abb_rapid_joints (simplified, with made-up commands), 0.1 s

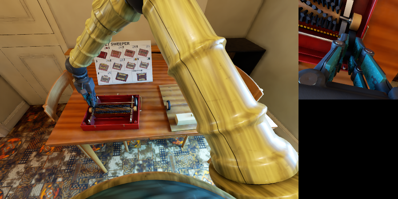R joints 130 -15 39 86 -28 -49 62, 700 248 849, 0 1 -100, 11 99 1, 12. Torso joints 520. Base. Head -8 44. Camera 132 -12 1372, 71 -11 -70, -15 -99 0
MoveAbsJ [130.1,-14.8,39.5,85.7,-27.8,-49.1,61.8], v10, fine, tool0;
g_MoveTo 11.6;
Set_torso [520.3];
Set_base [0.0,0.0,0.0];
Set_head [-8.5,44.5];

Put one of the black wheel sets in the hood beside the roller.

MoveAbsJ [129.7,-14.9,39.5,85.6,-28.4,-49.2,62.2], v40, fine, tool0;
g_MoveTo 0.1;
